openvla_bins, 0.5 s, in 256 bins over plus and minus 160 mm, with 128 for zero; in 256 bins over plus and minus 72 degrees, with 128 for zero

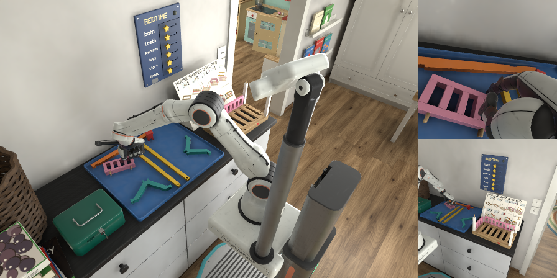R -387 128 1414, 1 86 50, -14 -50 86, 0, tips 47 111 134, 41 156 172, 8 57 91, -14 54 84, -31 53 77. Base. Camera 1086, 2 -75 -67

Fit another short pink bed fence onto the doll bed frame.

140 136 119 128 128 128 0 128 128 128 128 128 128 128 128 128 128 128 128 128 128 128 128 128 128
